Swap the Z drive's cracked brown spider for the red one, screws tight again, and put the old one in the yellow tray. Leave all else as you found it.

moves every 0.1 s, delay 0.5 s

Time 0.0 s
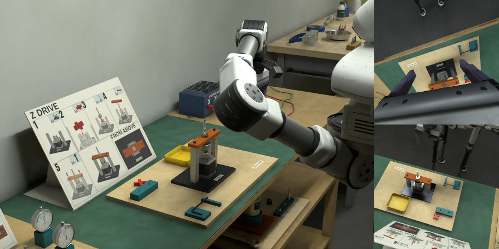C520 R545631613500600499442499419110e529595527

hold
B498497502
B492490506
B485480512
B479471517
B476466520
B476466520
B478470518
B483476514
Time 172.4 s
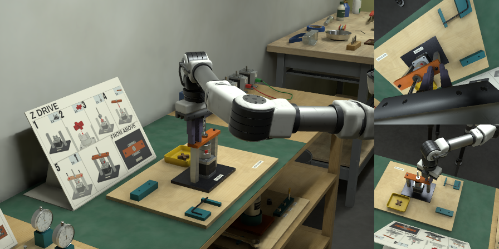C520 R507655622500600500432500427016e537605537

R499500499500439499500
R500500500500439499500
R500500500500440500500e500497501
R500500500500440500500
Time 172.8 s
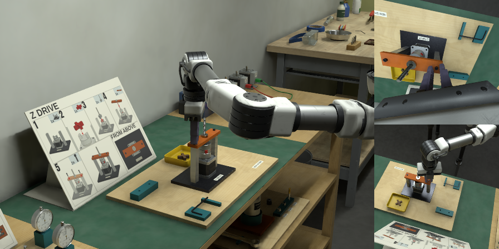C520 R507655622500600500521500402016e537603537

R500500500501439500500
R500500500501439499500
R500500500501439499500
R500500500500440499500
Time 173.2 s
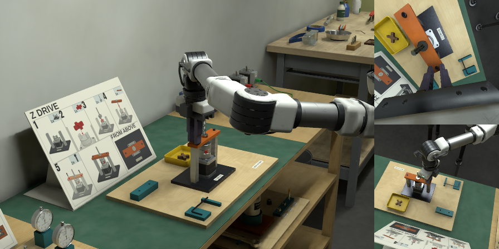C520 R507655622500600500584500446016e537600537

R500500500500440499500
R500500501500439500500
R500500500500439500500
R501500500500439499500
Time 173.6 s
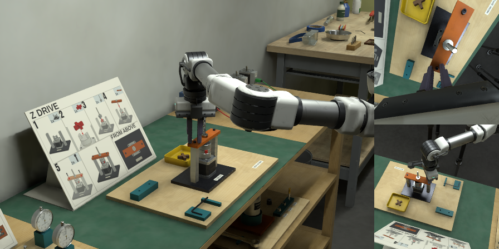C520 R507655622500600500595500532016e538598537

R500500500500439499500
R500500500500440500500
R500500500500440500500e502491501
R500500500500439499500
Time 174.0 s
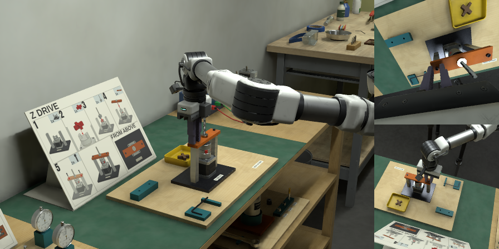C520 R507655622500600500524500597016e539593537

R500501500501439499500
R500500500500444500500
R500500500500464500500
R500499500
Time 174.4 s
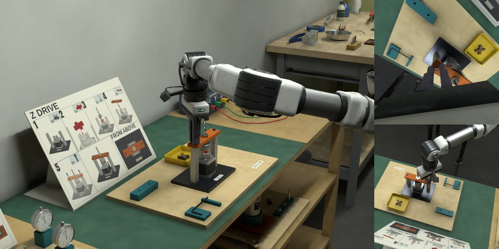C520 R507655622500600500448500586016e540588538

hold
R500500500500500500500
hold
hold
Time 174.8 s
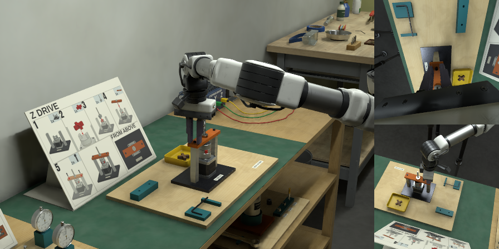C520 R507655622500600500402500519016e541584539

R500500500500500500484
hold
hold
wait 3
R500500500500504500500
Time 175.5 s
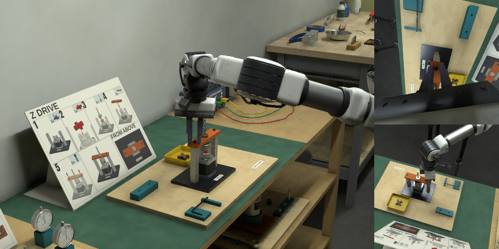C520 R507655622500600500401500514016e541584539

R500500500500525500500
R500500500500548500500
R500500500500558500500
R500500500500560501500
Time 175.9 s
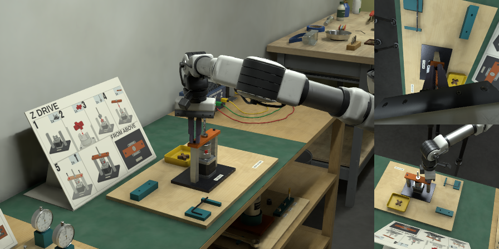C520 R507655622500600500401500514007e541584539

R500500500500561501500
R500500500500561501500
R500500500500560501500
R500500500500561501500
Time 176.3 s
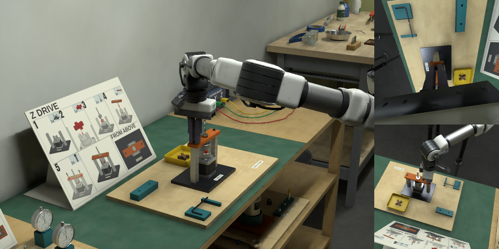C520 R507655622500600500418500557007e540587538

R500500500500561500500e497515499
R499500500500561500500
R499500500500560501500
R499500500500560501500
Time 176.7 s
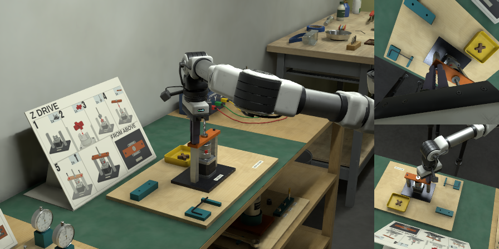C520 R507655622500600500504500600007e539592537

R500500500500561501500
R500500500500561501500
R499500500500561501500
R499500500500561501500
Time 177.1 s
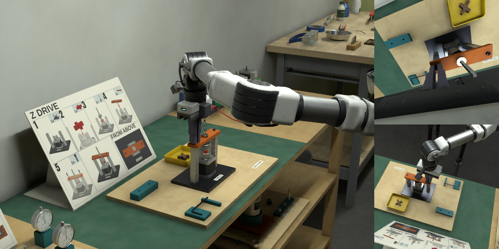C520 R507655622500600500581500559007e538597537

R500500500500560501500
R500500500500560501500
R500500500500561501500
R499500500500561501500
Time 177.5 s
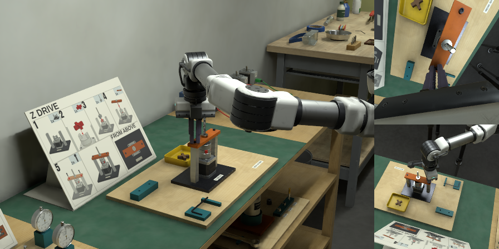C520 R507655622500600500599500484007e537600537

R499500500499561501500
R499500500499561501500
R500500500500560501500
R500500500500556501510
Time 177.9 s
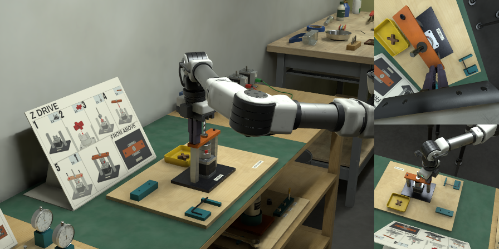C520 R507655622500600500550500413007e537603537

R499500500500536501500
hold
R499500500500502500500
R500500500
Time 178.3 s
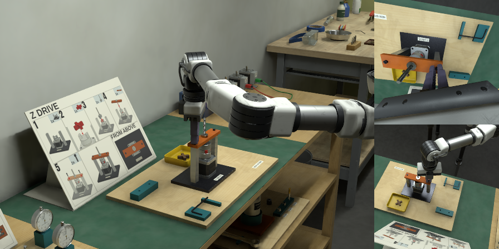C520 R507655622500600500453500412007e537605537

hold
R500500499500496500500
R500500499500475500500
R500500500500452500500e500499500
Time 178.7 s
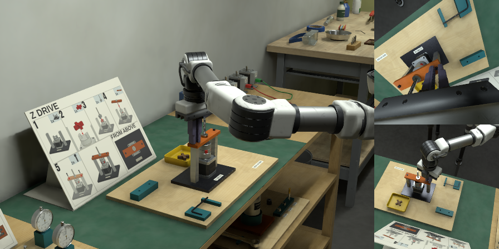C520 R507655622500600500427500431017e537605537

R500500501500442500500
R500500501501440499500
R500500500501439499500
R500500499500439499500
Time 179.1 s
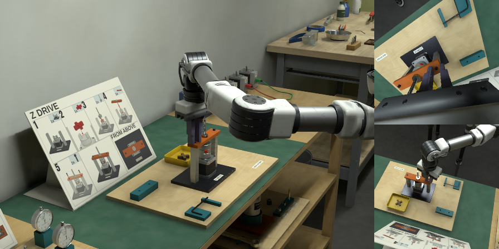C520 R507655622500600500432500427017e537605537

R501500500500439499500
R500500500500439500500
R500500500500439500500
R500500500501440499500
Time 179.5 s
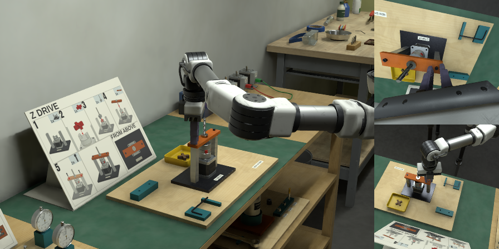C520 R507655622500600500521500402017e537603537

R500500500501440499500
R500500500500439499500e501495500
R500500500500439500500
R500500500500439500500
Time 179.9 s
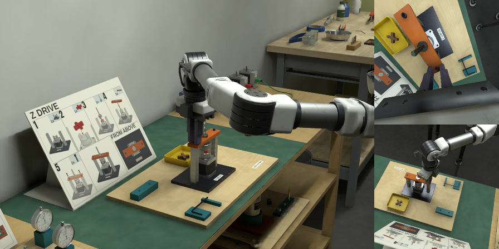C520 R507655622500600500590500456017e537600537

R500500500500439499500
R500500500501440499500
R500500500500440500500
R501500500500439500500
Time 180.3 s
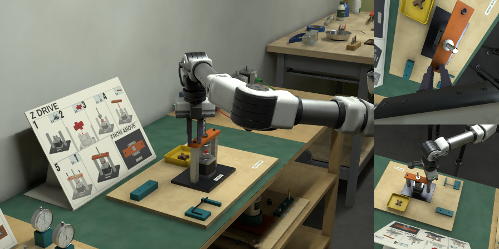C520 R507655622500600500595500532017e538598537

R501500501500439499500e502491501
R500500500500439499500
R499500500500440499500
R500499500500440500500
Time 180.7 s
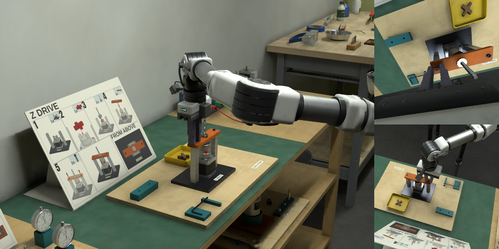C520 R507655622500600500524500597017e539593537

R500500500500439500500e503490501
R500500500500443500500
R500500500500464499500
R500499500500487500500
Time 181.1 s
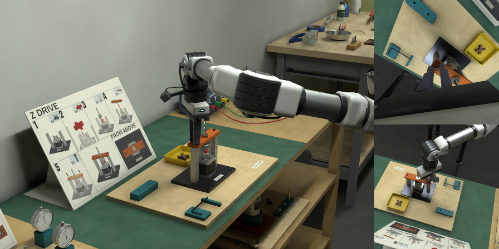C520 R507655622500600500448500585017e540589538

hold
hold
R500501500500500500483
hold
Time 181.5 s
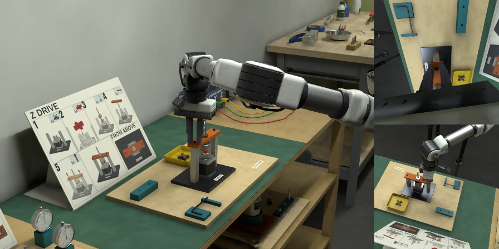C520 R507655622500600500401500516017e541585539

hold
hold
hold
hold
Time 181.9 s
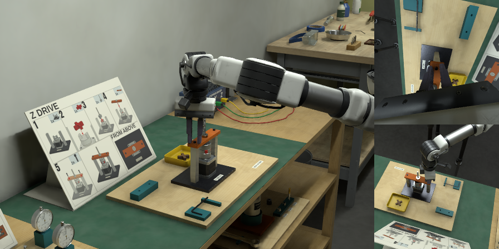C520 R507655622500600500401500514017e541584539

R500500500500504500500
R500500500500525500500
R500500500500548500500
R500500500500558500500
R500499500500560501500
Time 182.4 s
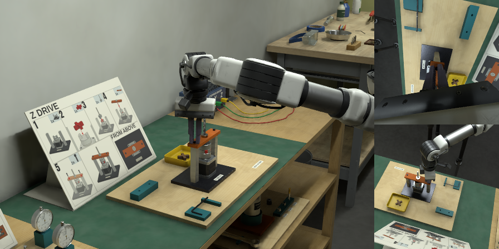C520 R507655622500600500401500514007e541585539

R500499500500561501500
R500499500500561501500
R500499500500560500500
R500499500500560500500
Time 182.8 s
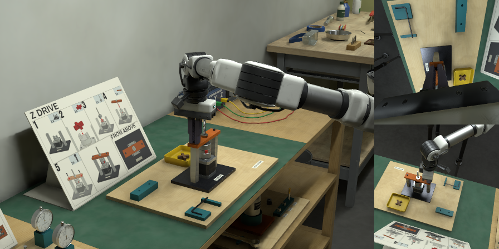C520 R507655622500600500418500557007e540588538

R500499500500561501500
R500499500500561501500
R500499500500561501500
R500499500500561500500
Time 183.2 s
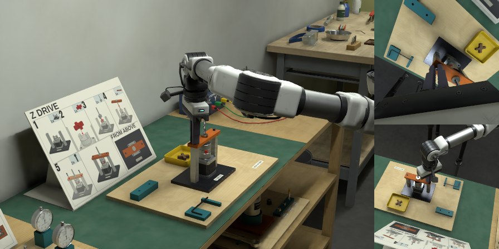C520 R507655622500600500494500600007e539593537

R500499500500561500500
R500499500500560501500
R500499500500560501500
R500499500500561501500
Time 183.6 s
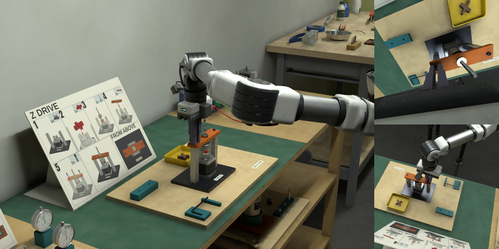C520 R507655622500600500581500559007e538597537

R500499500500561501500
R499499500500561501500
R499499500500561501500
R500499500500560501500e499508500
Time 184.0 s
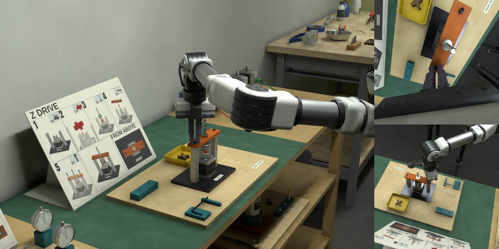C520 R507655622500600500599500485007e537600537

R500499500500560501500
R500499500500561501500
R499499500500561501500
R499499500500557501510
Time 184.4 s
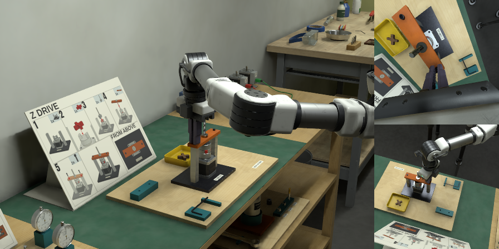C520 R507656622500600500549500413007e537603537

R499499500500536501509
R499499500500513501500
hold
hold
